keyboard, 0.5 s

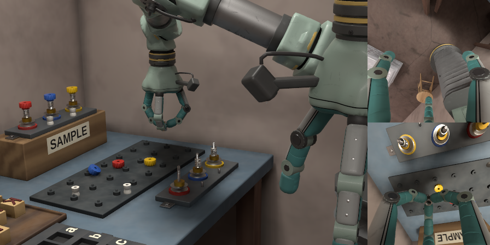R -54 372 1246, -1 100 1, -94 -1 -34, 9, tips 0 -13 132, 11 6 132, -11 6 132. L 147 210 447, 0 100 0, -59 0 81, 142, tips 0 82 147, 71 -41 147, -71 -41 147. Base. Camera 468, -1 28 96, 100 2 0

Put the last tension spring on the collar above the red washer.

R> d22 s116 q7 x9
